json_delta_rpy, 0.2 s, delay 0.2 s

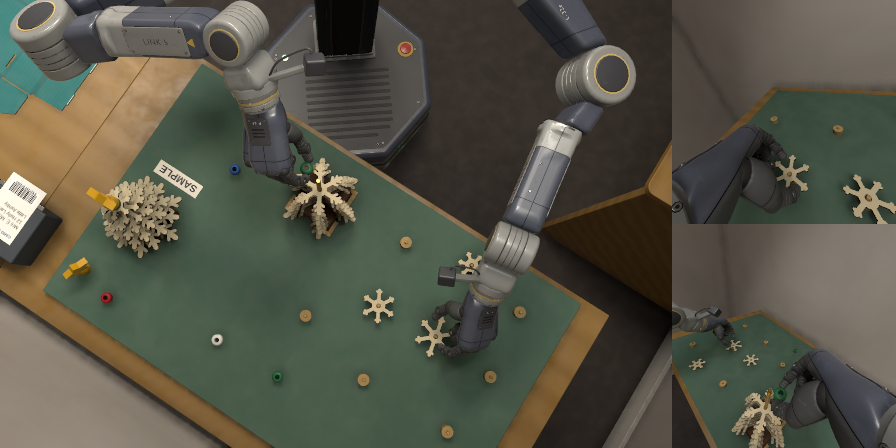R 446 -113 254, 14 40 -91, 97 -23 5, 7, tips 16 31 124, 15 64 126, 6 44 68, -10 41 61, -21 40 55. L 725 103 74, 8 -42 -90, -100 -8 -5, 25, tips 15 -19 124, 15 -74 126, 6 -44 74, -10 -40 66, -21 -39 59. Base. Camera 651 -78 1173, -12 1 -99, 7 100 0

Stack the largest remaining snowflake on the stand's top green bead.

{"right": {"position": {"x": 2.4, "y": 3.7, "z": -1.0}, "grip": 0.00}, "left": {"position": {"x": 3.1, "y": -0.5, "z": -9.3}}}
